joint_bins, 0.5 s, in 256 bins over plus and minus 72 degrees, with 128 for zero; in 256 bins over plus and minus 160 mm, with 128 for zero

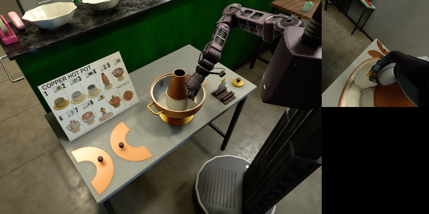R joints 73 55 -103 132 40 -43 38, 369 -61 957, 2 4 -100, 56 83 4, 0, tips 12 33 104, 19 44 106, 6 45 105, -9 36 47, -18 35 42. Torso joints 757. Base. Camera 328 667 1694, 17 -64 -75, -97 -26 0

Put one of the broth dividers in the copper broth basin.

122 126 128 124 122 131 128 0 128 127 129 128 128 128 128 129 129 128 128 128 128 128 128 128 128 128 128
